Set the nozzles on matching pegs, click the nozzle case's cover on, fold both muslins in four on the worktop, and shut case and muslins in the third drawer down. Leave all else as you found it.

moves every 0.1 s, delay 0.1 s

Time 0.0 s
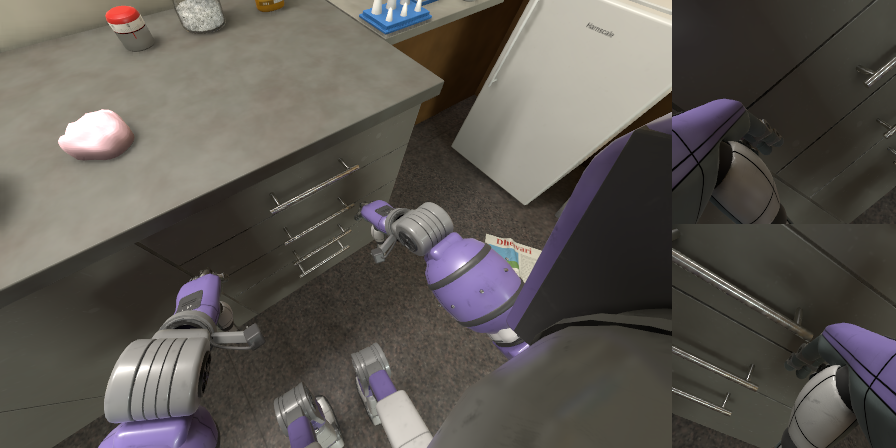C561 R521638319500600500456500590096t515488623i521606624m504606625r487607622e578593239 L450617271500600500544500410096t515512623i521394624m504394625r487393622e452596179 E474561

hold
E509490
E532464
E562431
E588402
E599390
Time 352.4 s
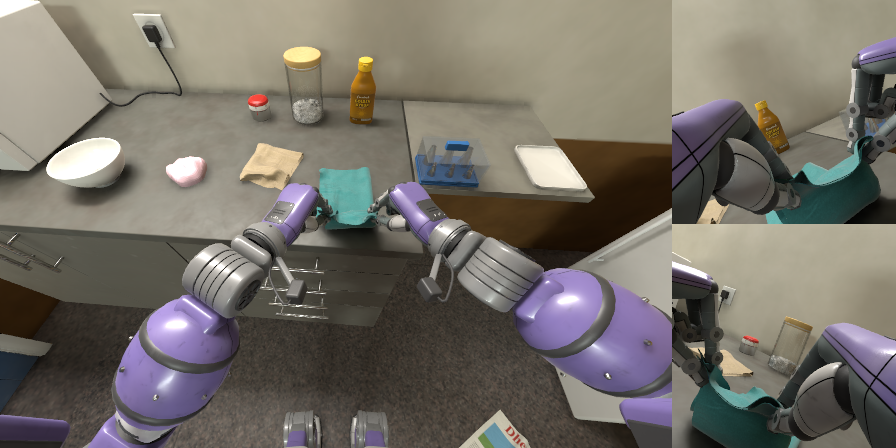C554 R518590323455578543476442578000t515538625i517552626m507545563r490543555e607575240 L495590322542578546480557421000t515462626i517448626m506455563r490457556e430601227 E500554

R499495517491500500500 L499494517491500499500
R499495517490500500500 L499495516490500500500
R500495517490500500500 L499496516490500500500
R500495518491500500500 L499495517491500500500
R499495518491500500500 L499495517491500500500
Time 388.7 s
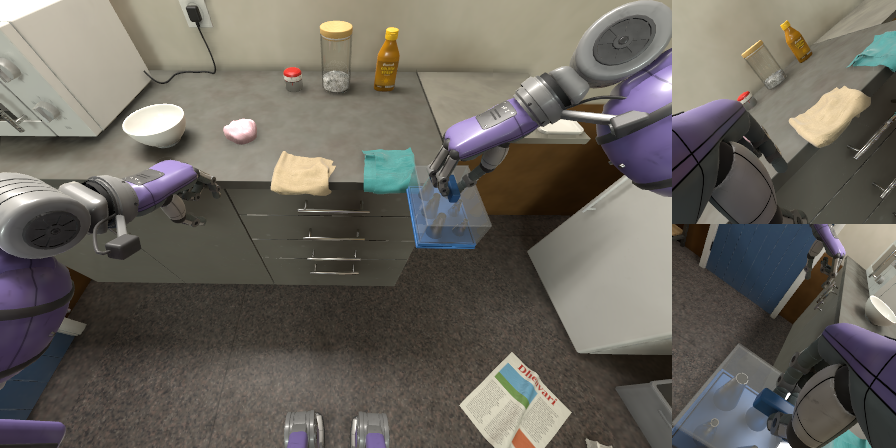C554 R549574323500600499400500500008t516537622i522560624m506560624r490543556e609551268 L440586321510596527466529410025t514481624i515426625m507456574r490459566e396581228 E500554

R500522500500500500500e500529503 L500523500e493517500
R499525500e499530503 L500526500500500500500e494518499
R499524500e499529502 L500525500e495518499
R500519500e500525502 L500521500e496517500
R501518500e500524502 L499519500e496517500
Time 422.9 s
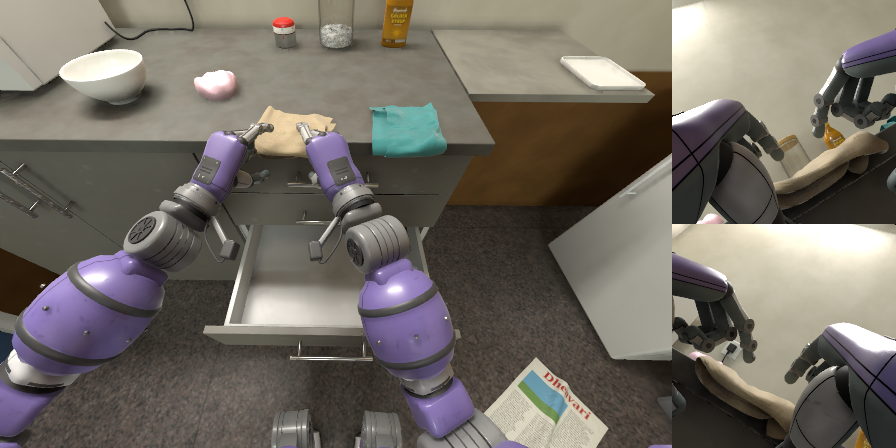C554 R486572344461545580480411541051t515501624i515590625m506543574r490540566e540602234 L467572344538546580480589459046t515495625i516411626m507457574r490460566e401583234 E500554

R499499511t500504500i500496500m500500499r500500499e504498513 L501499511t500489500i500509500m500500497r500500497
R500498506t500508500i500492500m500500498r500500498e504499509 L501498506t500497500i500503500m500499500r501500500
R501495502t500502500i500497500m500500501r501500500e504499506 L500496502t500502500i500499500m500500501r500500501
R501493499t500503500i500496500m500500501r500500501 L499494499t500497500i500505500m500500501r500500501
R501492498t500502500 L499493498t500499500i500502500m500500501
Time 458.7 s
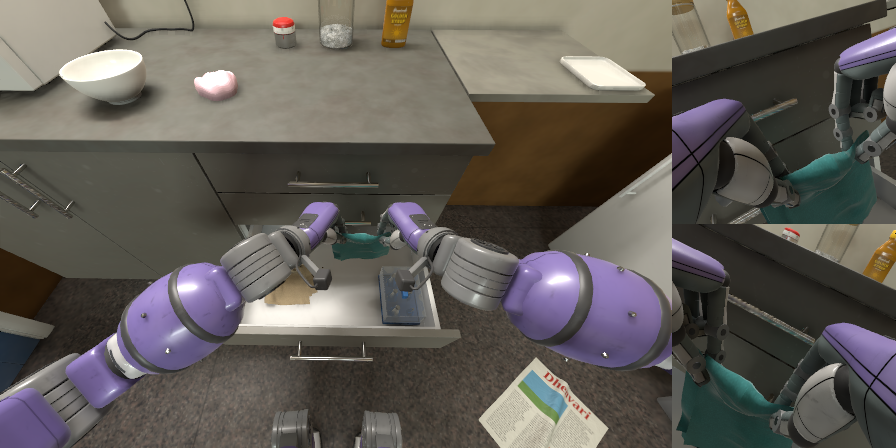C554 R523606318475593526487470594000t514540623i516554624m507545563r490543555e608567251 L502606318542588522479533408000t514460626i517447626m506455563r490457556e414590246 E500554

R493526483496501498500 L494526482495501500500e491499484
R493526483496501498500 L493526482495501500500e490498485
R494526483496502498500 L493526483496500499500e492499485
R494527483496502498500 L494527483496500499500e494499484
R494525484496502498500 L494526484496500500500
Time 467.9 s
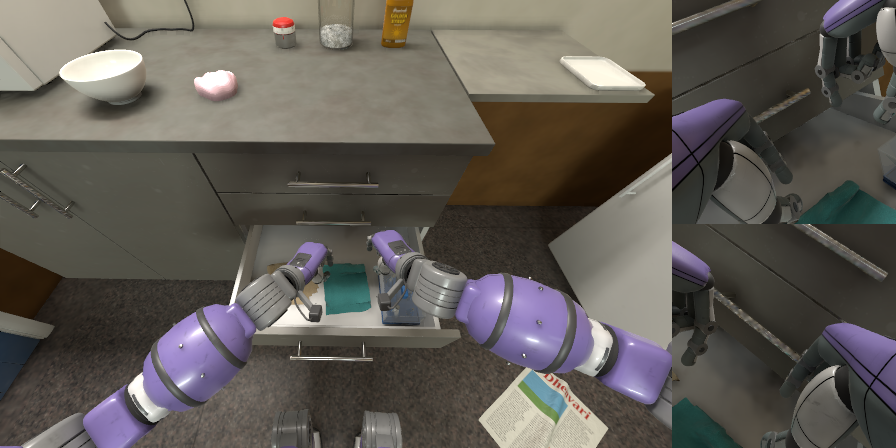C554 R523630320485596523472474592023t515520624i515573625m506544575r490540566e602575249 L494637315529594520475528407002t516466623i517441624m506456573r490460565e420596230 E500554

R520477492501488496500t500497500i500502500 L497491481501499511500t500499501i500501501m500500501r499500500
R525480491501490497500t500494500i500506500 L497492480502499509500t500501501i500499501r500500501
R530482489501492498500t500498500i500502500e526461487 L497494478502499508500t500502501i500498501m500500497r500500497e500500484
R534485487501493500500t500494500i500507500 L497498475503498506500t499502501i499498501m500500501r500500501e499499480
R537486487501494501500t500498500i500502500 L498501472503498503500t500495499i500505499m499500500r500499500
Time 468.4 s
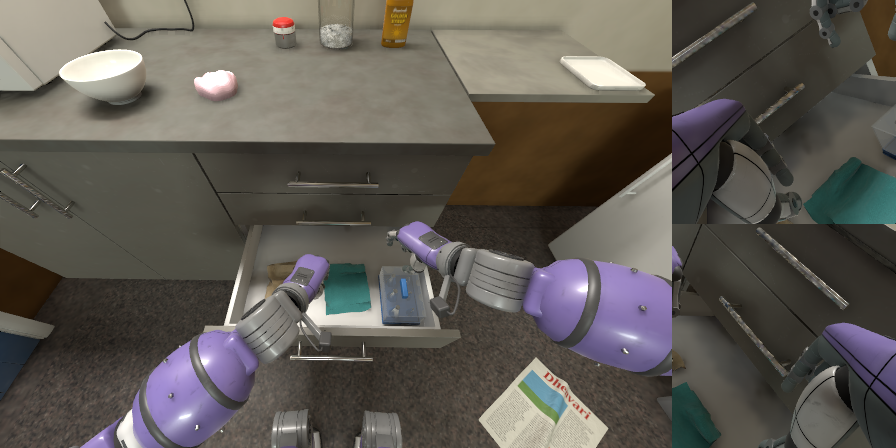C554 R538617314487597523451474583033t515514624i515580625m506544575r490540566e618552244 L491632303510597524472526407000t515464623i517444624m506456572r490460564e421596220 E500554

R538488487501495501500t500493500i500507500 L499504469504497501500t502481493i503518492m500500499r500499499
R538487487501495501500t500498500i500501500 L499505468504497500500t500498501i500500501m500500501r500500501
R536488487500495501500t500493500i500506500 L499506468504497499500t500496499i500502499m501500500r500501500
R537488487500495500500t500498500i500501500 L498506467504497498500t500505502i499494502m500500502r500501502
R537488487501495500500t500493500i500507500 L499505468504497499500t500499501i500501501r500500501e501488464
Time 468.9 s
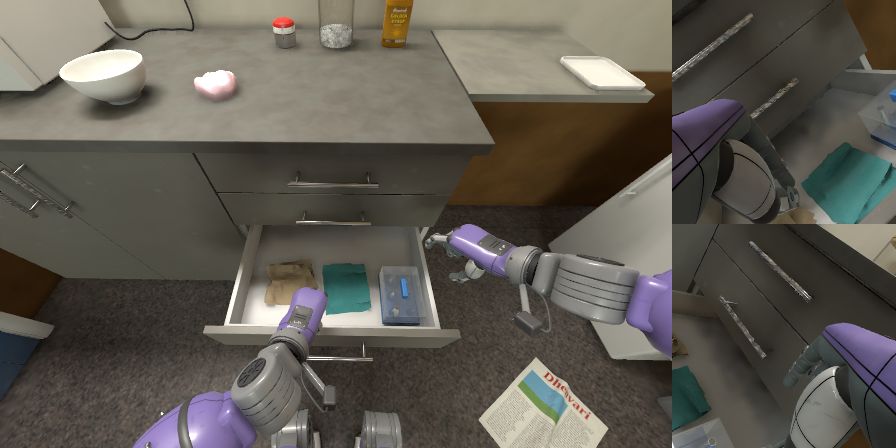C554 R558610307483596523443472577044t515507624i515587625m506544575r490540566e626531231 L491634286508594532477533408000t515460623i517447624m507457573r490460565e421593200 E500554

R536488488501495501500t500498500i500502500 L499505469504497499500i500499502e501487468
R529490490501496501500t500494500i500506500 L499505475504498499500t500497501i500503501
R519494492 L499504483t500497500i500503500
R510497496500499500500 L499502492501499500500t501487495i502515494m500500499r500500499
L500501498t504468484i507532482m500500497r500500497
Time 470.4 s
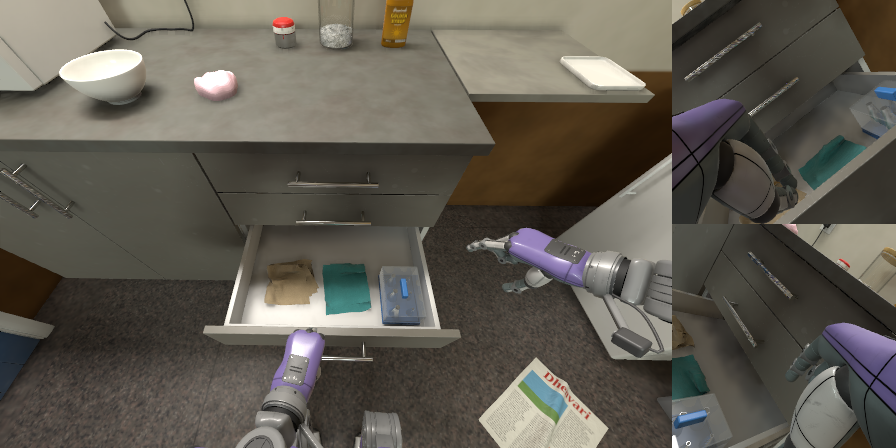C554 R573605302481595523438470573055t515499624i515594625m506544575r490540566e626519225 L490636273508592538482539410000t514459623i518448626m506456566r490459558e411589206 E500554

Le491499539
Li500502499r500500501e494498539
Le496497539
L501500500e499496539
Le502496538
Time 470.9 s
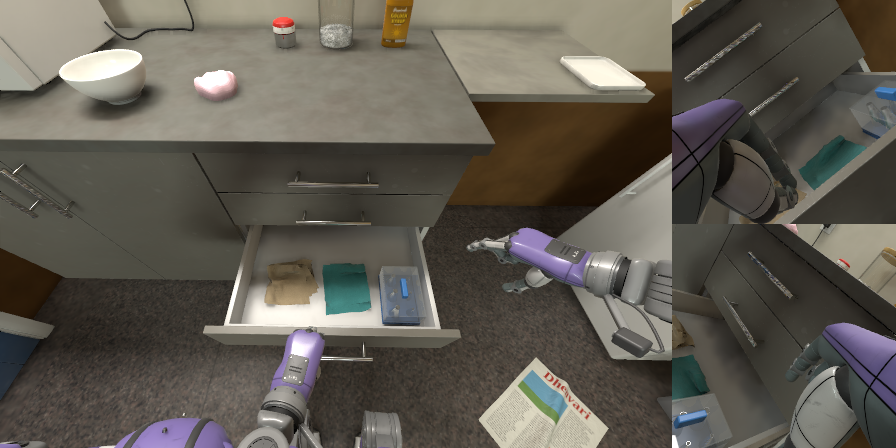C554 R573605302481595523438470573055t515499624i515594625m506544575r490540566e626519225 L490636273508592539482539410000t514459623i518448625m506456568r490458560e407588231 E500554

Le504495538
Lt501497499e506494538
Li500503499e508493538
L500503500e509494532
L500509500e507498516
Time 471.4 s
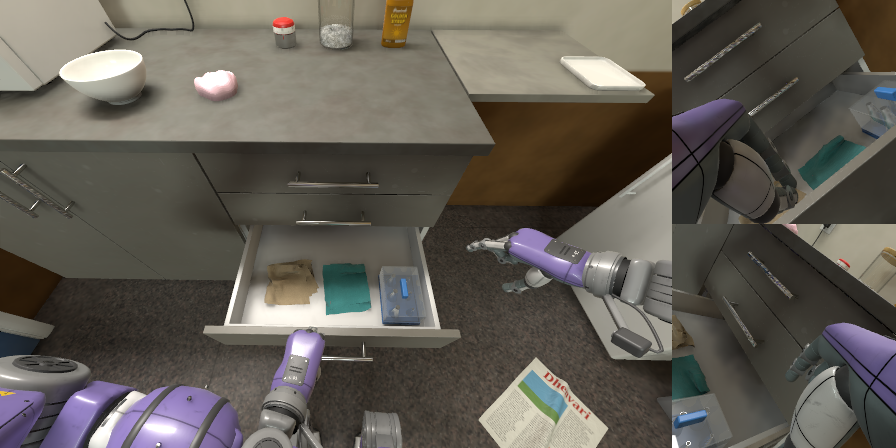C554 R573605302481595523438470573055t515499624i515594625m506544575r490540566e626519225 L490637273508592539482540410000t514459623i517448625m506456568r490458560e409586248 E500554

L500516499501500500500e505503502
L500523499503500500500e506506496
L500527499503500500500e508507495
L500529499503500500500e509508494
L500527499502500499500e509508494
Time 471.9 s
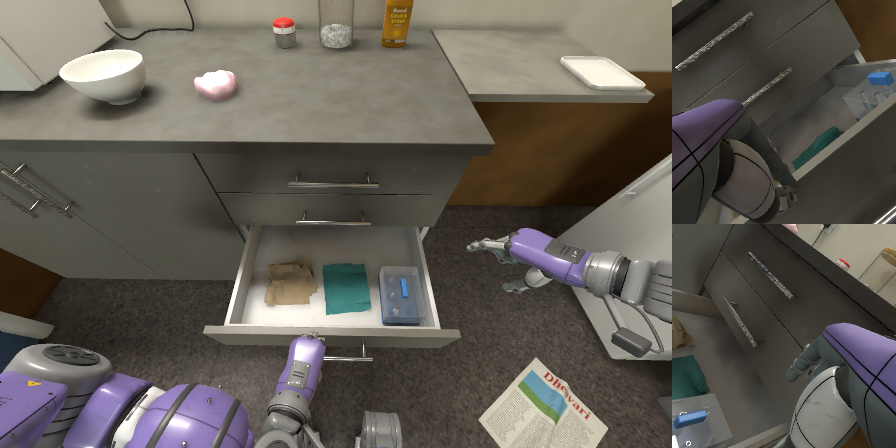C554 R573605302481595523438470573055t515499624i515594625m506544575r490540566e626519225 L490648273508590542482543411000t514459623i517448625m506456568r490458560e413587251 E500554

L500520499502500499500e507506496
L500513500
L500508505502500500500
L499505508503500499500
L500502509503500499500
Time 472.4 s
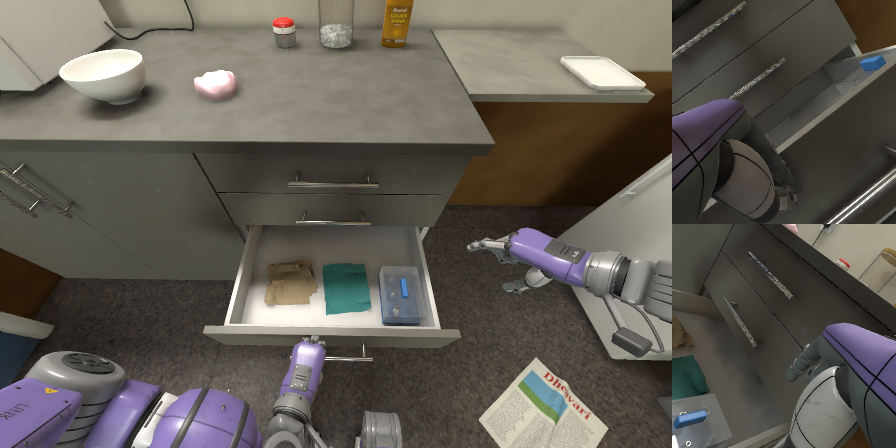C554 R573605302481595523438470573055t515499624i515594625m506544575r490540566e626519225 L490656275510588546483547414000t514459623i517448625m506456568r490458560e417590249 E500554

L500501510503500500500
L500501511503500500500
L500501514504500499500
L500501521505500499500
R500500501 L500501524506500499500i500499501e505498509
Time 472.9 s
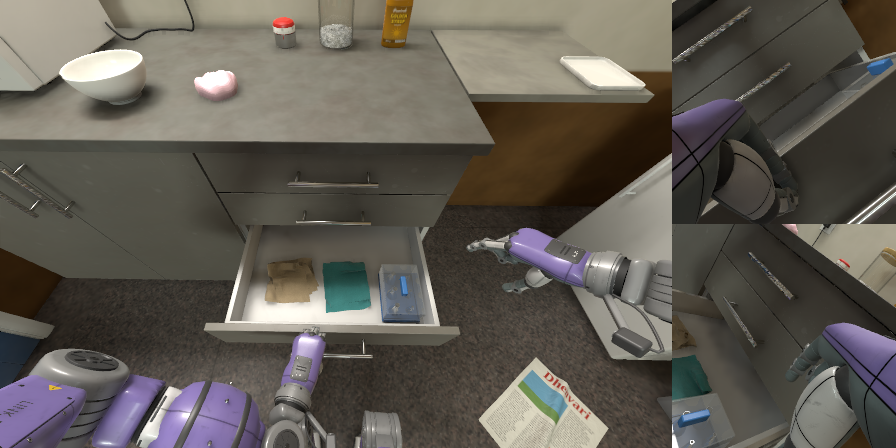C554 R573605302481595523438470573055t515499624i515594625m506544575r490540566e626519225 L490656280511585551483553417000t514461623i518451624m506456568r490458560e417590250 E500554

L500501525506500499500t501496499e506499510
L500501524506500499500e506499508
L500501524506500499500e506500507
L500501525506499498500i500498500e507500507
L500501526506499498500
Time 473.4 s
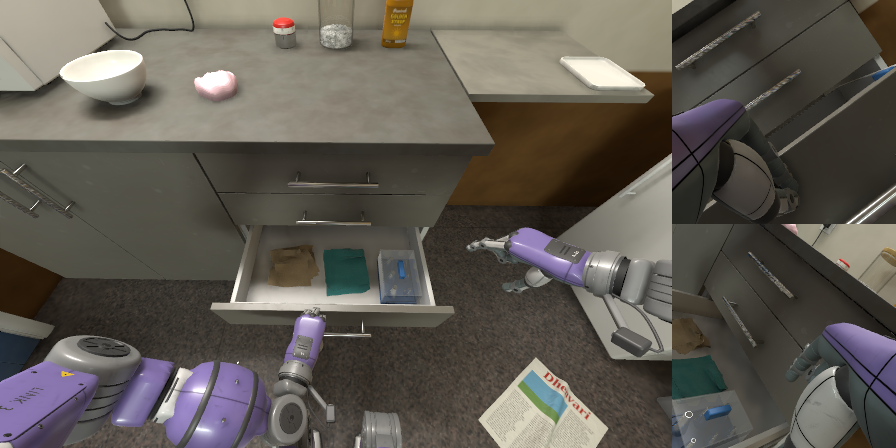C554 R573605302481595523438470573055t515499624i515594625m506544575r490540566e626519225 L490657292512579560484561423000t514462624i518452625m506456568r490458560e420590254 E500554

L500501526507500499500
L500502525507500499500
L500501524506500499500i500498501
L500501525505500499500t500497499
L500501525505500499500
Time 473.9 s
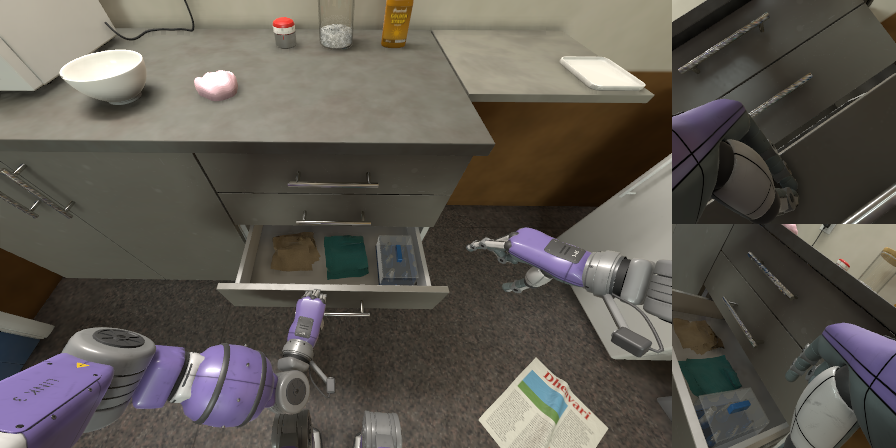C554 R573605302481595523438470573055t515499624i515594625m506544575r490540566e626519225 L490657305514571569486570430000t514461624i518451625m506456568r490458560e424590256 E500554

L500501525504500499500e511499510
L501501525504499499500t501497498e511499510
L501501525504499500500i500498500
L500501525503500500500
L500501525503500499500
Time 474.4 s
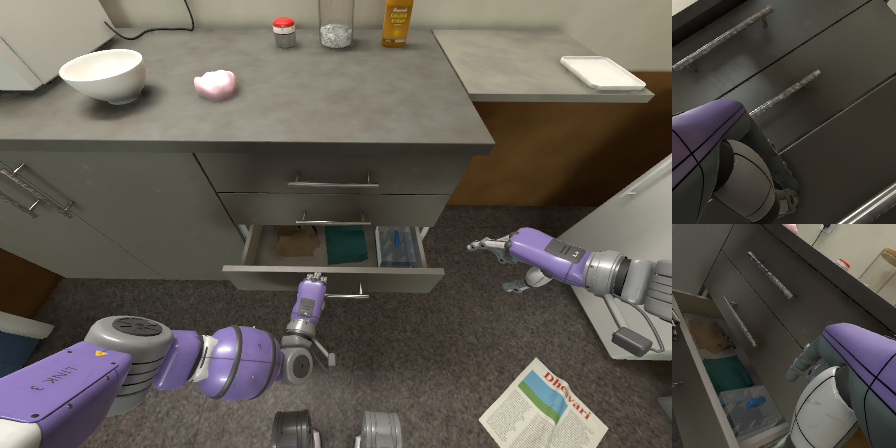C554 R573605302481595523438470573055t515499624i515594625m506544575r490540566e626519225 L491657317515566574487575436000t514462623i518451624m506456568r490458560e429590260 E500554

L500501525503500499500i500497501
L500501525504500499500
L500501525504500499500
L500501525503499500500
L500501525503499500500
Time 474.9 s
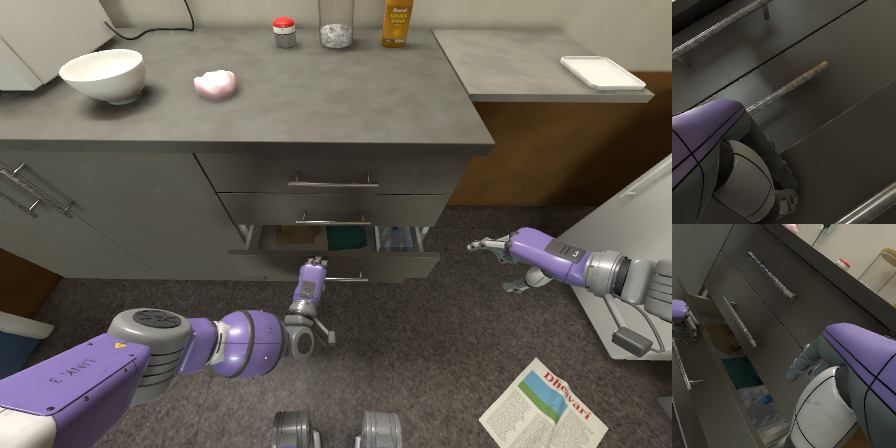C554 R573605302481595523438470573055t515499624i515594625m506544575r490540566e626519225 L491658331516560578488580441000t514461622i518451624m506456568r490458560e437590263 E500554

L500501525503500499500
L500501525504500499500
L500501525504500500500
L500501523503500500500
L500501518502499500500
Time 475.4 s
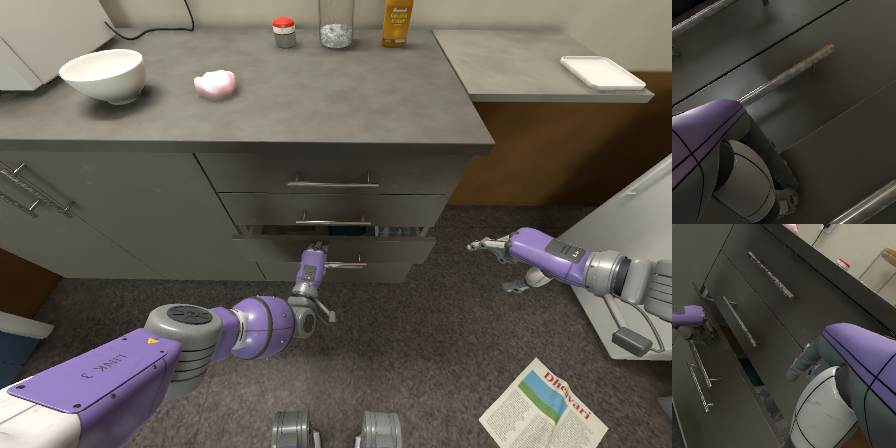C554 R573605302481595523438470573055t515499624i515594625m506544575r490540566e626519225 L491658343517555582488583446000t514461622i518450624m506456568r490458560e448591265 E500554

L500500513
L500500510
L499500510
L499500509
L499500508500500500500
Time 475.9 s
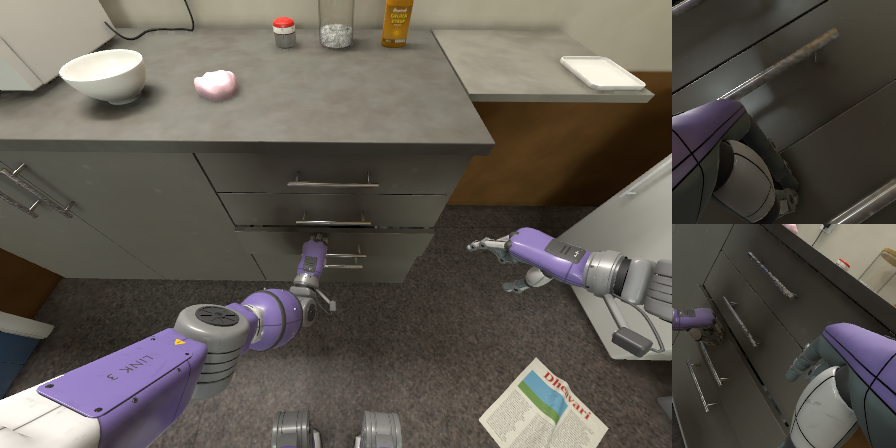C554 R573605302481595523438470573055t515499624i515594625m506544575r490540566e626519225 L491658349516554582489584447000t514461622i518450624m506456568r490458560e456591264 E500554

L500499507e521500495
L500498506e519500495
L500499503t501493498i501504498m500500501r500501501
L499501501t500506501i499495501m500500507r500502506
L500500501t500506501i499497501
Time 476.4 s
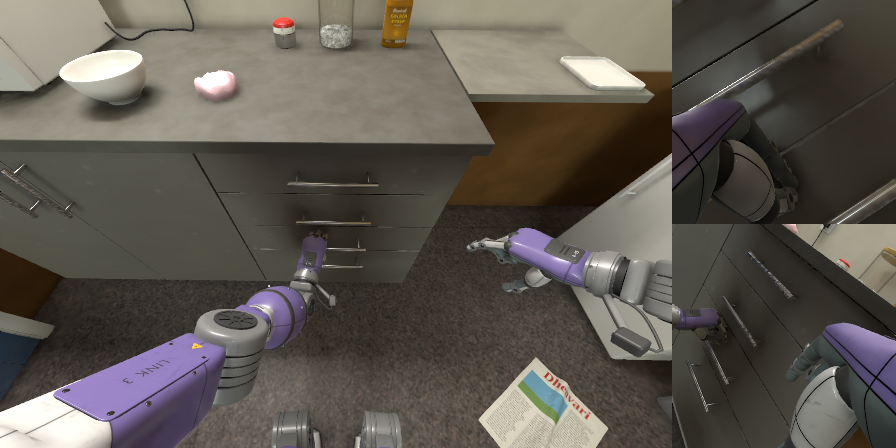C554 R573605302481595523438470573055t515499624i515594625m506544575r490540566e626519225 L491658351517554582489584447000t514459622i519449625m506456568r490459561e463591263 E500554

hold
Lt500503501i499501500m500500501
Li500502500
Lt501500501i500502500
Lt502493498i502510496
Rt500499500i500502500 L500501500t501498501i499496500
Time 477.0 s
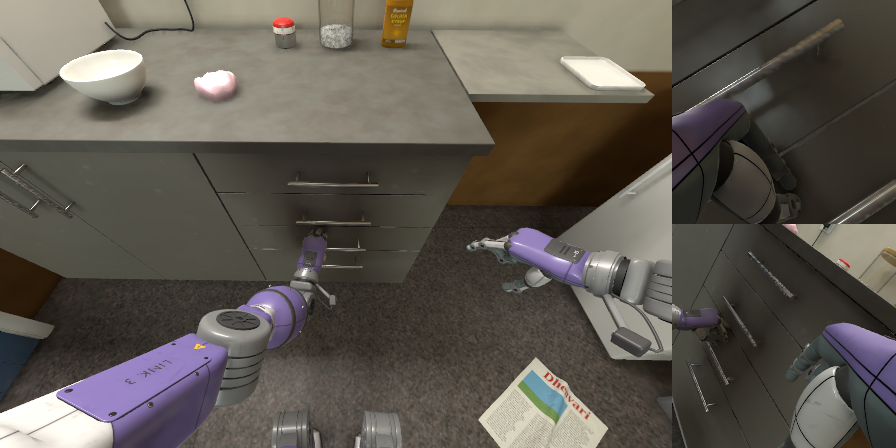C554 R573605302481595523438470573055t515499624i515594625m506544575r490540566e626519225 L491658352517555582489584447000t514466624i517446626m506457574r490460566e464591263 E500554

Rt500493500i500507500 L500502496499500500500t500499501e483501503
Rt500489499i500511499 L500501491t500503501i498490501e460501507
L497496485498500500500i499495500e447499507
Rt500495499 L497494479497500501500i499498500
L497492477497501501500t500503500i499497500
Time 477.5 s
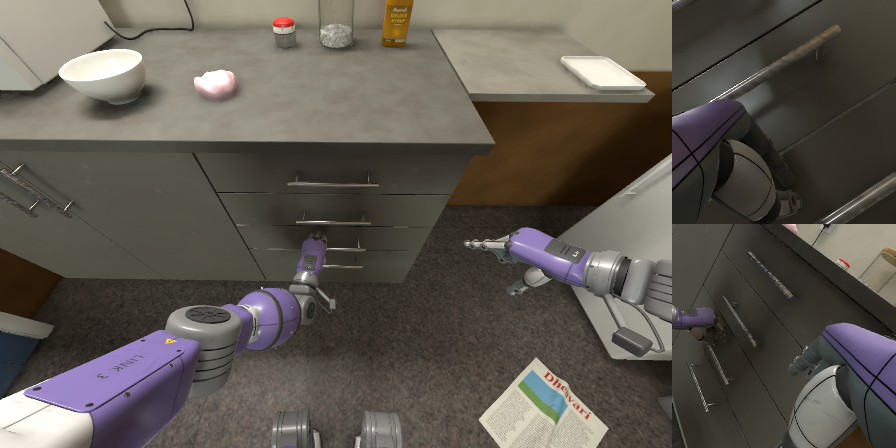C554 R573605302481595523438470573069t515489623i515604624m506544575r490540566e626519225 L491658348516556581489583445001t515465624i516442625m506457574r490460566e450591264 E500554

L498494476496501500500t500502500
L496493477496501500500t500505500i499495500
L495491478496501500500t500502500i499498500
L492489480496501501500t500506500i499493500
L490488482495501501500t500501500i500498500
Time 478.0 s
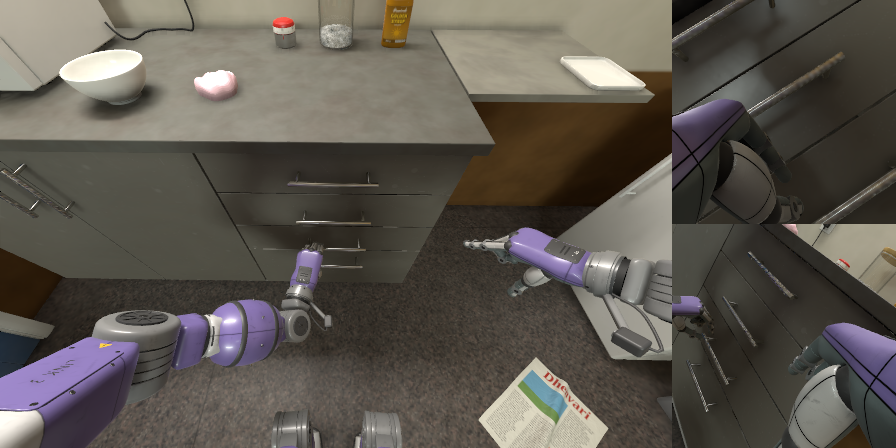C554 R573605302481595523438470573071t515488623i515604624m506544575r490540566e626519225 L488654335516562577487578439008t515470624i515437625m506457574r490460566e431589262 E500554

L489487485495501501500t500506500i500493500
L488485486495502501500t500501500i500499500e472486500
L487484486495502501500t501507500i500493500
L486484487495502501500t501502500i500499500
L486485487495501501500t500507500i500493500
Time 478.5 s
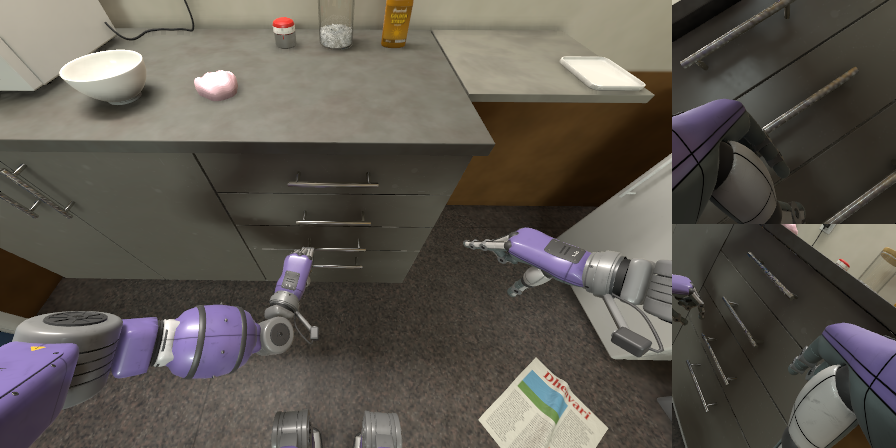C554 R573605302481595523438470573071t515488623i515604624m506544575r490540566e626519225 L481646325516570569484571432017t515476624i515430625m506457574r490460566e412581260 E500554

L486484486495501501500t500502500i500499500
L487485486495502501500t500507500i500493500
L487484487495502501500t500501500i500499500
L486484487495501502500t500506500i500494500
L486485487495501502500t500501500i500499500
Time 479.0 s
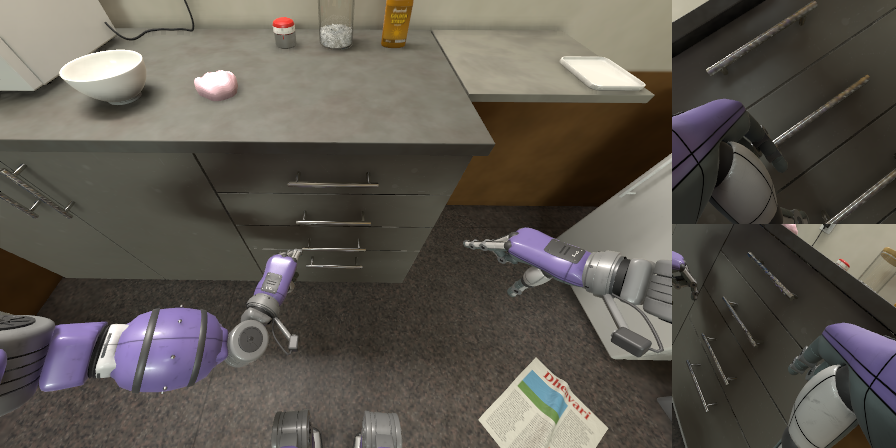C554 R573605302481595523438470573071t515488623i515604624m506544575r490540566e626519225 L474638318516577562481564426026t515482624i515425625m506457574r490460566e401575257 E500554

L486485486494502501500t500507500i500494500e480480495
L486484486494502501500t500501500i500499500
L486484487495502501500t500506500i500494500
L486484486495501501500t500501500i500499500
L486484487495501501500t500506500i500494500
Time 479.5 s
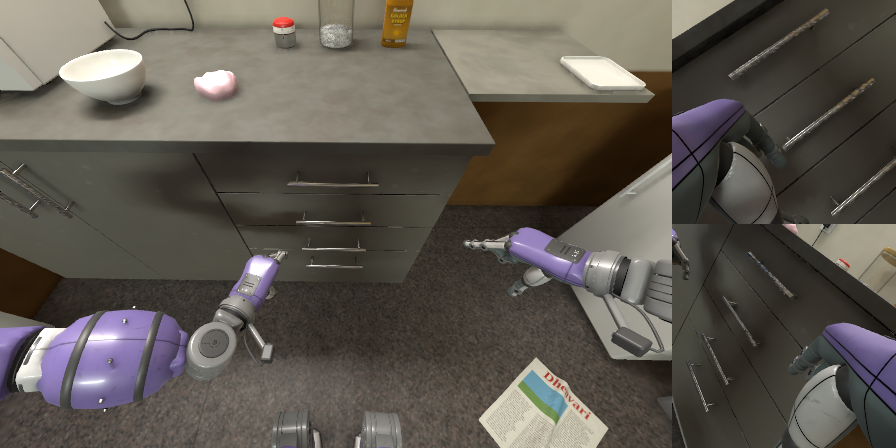C554 R573605302481595523438470573071t515488623i515604624m506544575r490540566e626519225 L466629310515583553477555420035t515487624i515419626m506457574r490460566e389562251 E500554

L487485487495502502500t500501500i500499500
L490488489495501501500t500506500i500494500
L492492492497501501500t500510500i500490500
L495495496t500516500i500485500
L499498499499500500500t500517499i500484498
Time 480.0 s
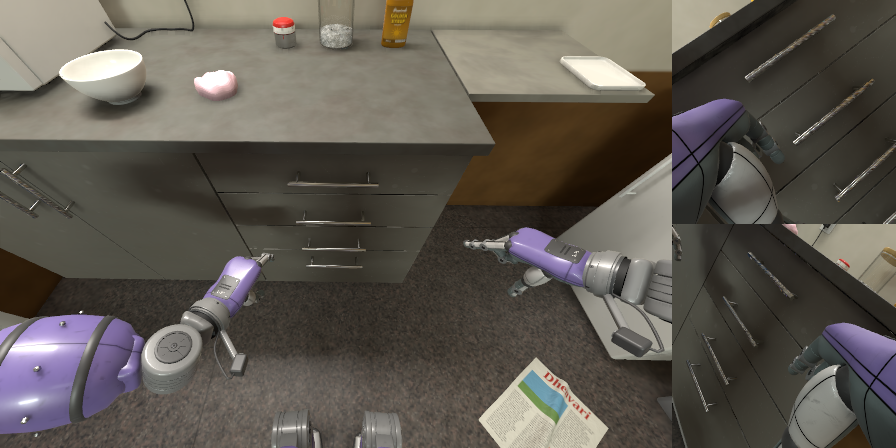C554 R573605302481595523438470573071t515488623i515604624m506544575r490540566e626519225 L460623304514588546474548416048t515496624i515409626m506457574r490460566e383554247 E500554

Lt500513499i500488498
hold
hold
hold
hold
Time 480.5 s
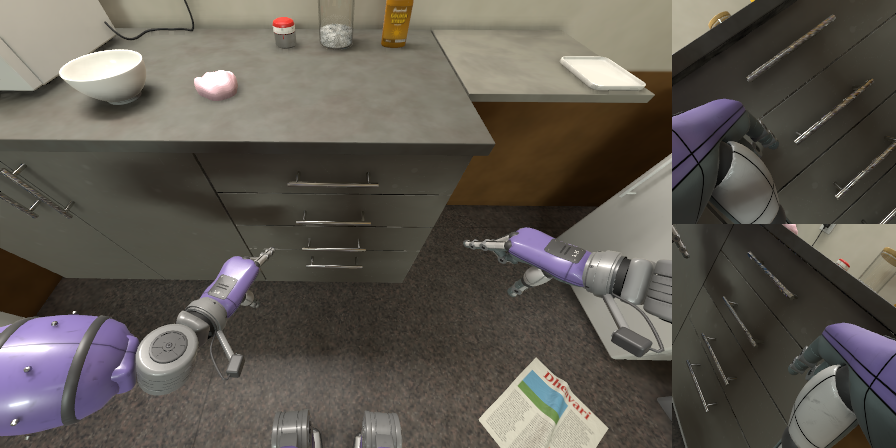C554 R573605302481595523438470573071t515488623i515604624m506544575r490540566e626519225 L460623304514588545474548416071t515512623i515394624m506457574r490460566e383554247 E500554

hold
hold
hold
hold
hold
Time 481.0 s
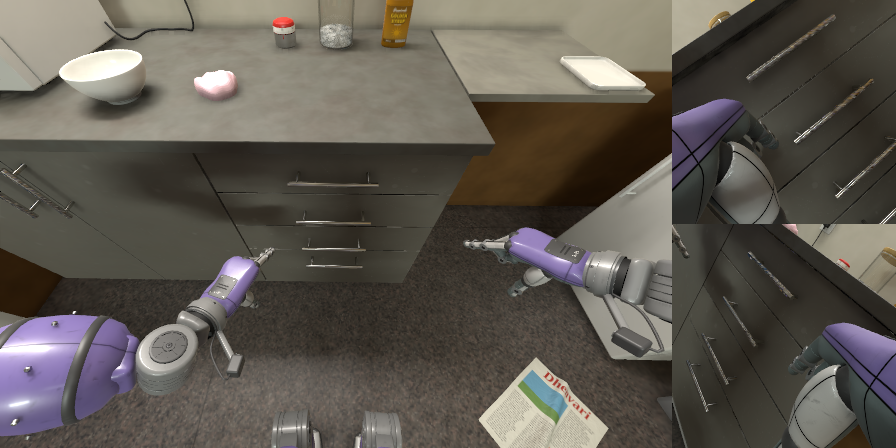C554 R573605302481595523438470573071t515488623i515604624m506544575r490540566e626519225 L460623304514588545474548416072t515512623i515394624m506457574r490460566e383554247 E500554

hold
hold
hold
hold
hold
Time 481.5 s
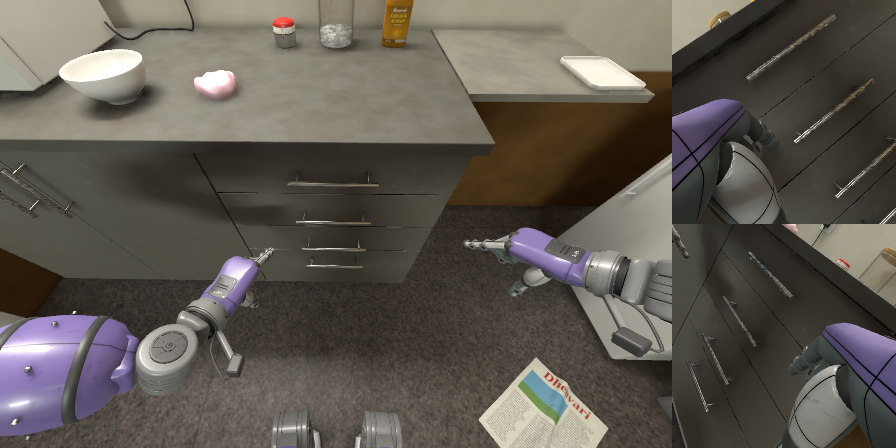C554 R573605302481595523438470573071t515488623i515604624m506544575r490540566e626519225 L460623304514588545474548416072t515512623i515394624m506457574r490460566e383554247 E500554

done
